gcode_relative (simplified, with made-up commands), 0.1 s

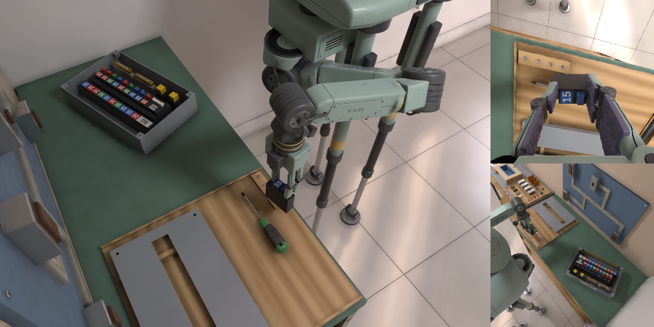R 436 277 142, 0 0 -100, -19 98 0, 39. Base. Camera 792 680 923, -32 -51 -80, -84 54 -1

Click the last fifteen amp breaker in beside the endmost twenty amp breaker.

G91 G1 X6.4 Y-19.9 Z9.2 A0.1 B-0.1 C2.7 S30.2
